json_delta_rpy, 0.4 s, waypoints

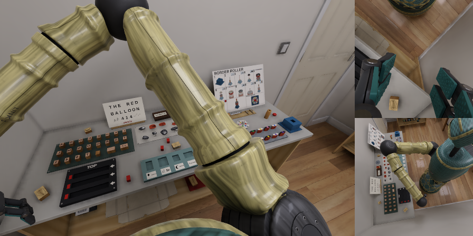R 491 204 205, -1 0 -100, -8 100 0, 67. Base. Head -40 40. Camera 115 -54 682, 59 -49 -64, -64 -77 0

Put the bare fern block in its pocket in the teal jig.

{"arm": {"position": {"x": 146.7, "y": 0.6, "z": -77.2}, "rotation": {"roll": 0.0, "pitch": -0.6, "yaw": 5.5}}}
